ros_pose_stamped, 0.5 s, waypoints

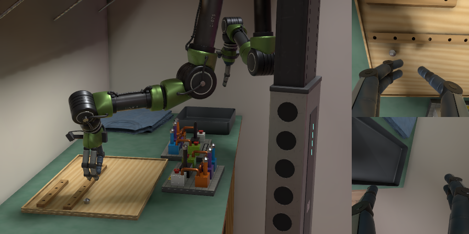R 320 -511 1095, 48 -57 -67, 43 -51 74, 126, tips 0 -75 146, 12 74 147, -12 74 147. L 400 414 910, 1 -1 -100, 19 -98 1, 28, tips 0 23 145, 12 -22 146, -12 -22 146. Base. Camera -454 1718 1481, 39 -88 -25, -91 -41 0
right_pose: {position: {x: 0.3199, y: -0.5111, z: 1.0949}, orientation: {x: 0.858, y: 0.313, z: 0.141, w: 0.381}}
right_gripper: {position: 0.1261}
right_thumb: {thumb_x: 0.0000, thumb_y: -0.0749, thumb_z: 0.1456}
right_index: {index_x: 0.0115, index_y: 0.0737, index_z: 0.1467}
right_middle: {middle_x: -0.0115, middle_y: 0.0737, middle_z: 0.1467}
left_pose: {position: {x: 0.3996, y: 0.4136, z: 0.9099}, orientation: {x: 0.995, y: 0.095, z: 0.002, w: 0.006}}
left_gripper: {position: 0.0279}
left_thumb: {thumb_x: 0.0000, thumb_y: 0.0231, thumb_z: 0.1452}
left_index: {index_x: 0.0115, index_y: -0.0219, index_z: 0.1463}
left_middle: {middle_x: -0.0115, middle_y: -0.0220, middle_z: 0.1465}
base: {forward: 0.0000, left: 0.0000, turn_left: 0.000}

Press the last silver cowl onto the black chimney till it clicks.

right_pose: {position: {x: 0.3198, y: -0.5104, z: 1.0952}, orientation: {x: 0.859, y: 0.313, z: 0.141, w: 0.381}}
right_thumb: {thumb_x: 0.0000, thumb_y: -0.0748, thumb_z: 0.1456}
right_index: {index_x: 0.0115, index_y: 0.0736, index_z: 0.1468}
right_middle: {middle_x: -0.0115, middle_y: 0.0736, middle_z: 0.1468}
left_pose: {position: {x: 0.3991, y: 0.4637, z: 0.8752}, orientation: {x: 0.996, y: 0.089, z: -0.002, w: -0.001}}
left_gripper: {position: 0.0285}
left_thumb: {thumb_x: 0.0000, thumb_y: 0.0229, thumb_z: 0.1461}
left_index: {index_x: 0.0115, index_y: -0.0220, index_z: 0.1462}
left_middle: {middle_x: -0.0115, middle_y: -0.0224, middle_z: 0.1468}
